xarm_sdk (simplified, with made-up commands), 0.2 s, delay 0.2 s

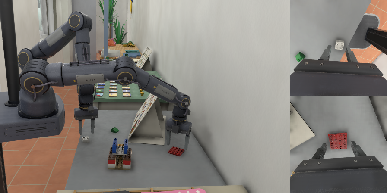R 658 -313 40, 0 0 -100, 61 -79 0, 78. L 280 -63 58, 0 0 -100, -100 5 0, 46. Base. Camera 16 -1290 619, 41 87 -29, 91 -41 4
right.set_servo_cartesian([657.8, -313.3, 39.9, 180.0, 0.1, 37.5])
right.set_gripper_position(606)
left.set_servo_cartesian([280.5, -63.2, 58.3, -179.9, -0.1, -92.6])
left.set_gripper_position(354)
base.move(0.0, 0.0, 0.0)

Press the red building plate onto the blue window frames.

right.set_servo_cartesian([657.9, -313.4, 40.2, 180.0, 0.1, 37.5])
left.set_servo_cartesian([278.2, -56.9, 51.5, -180.0, -0.1, -95.5])
base.move(-0.1, -0.1, 0.0)
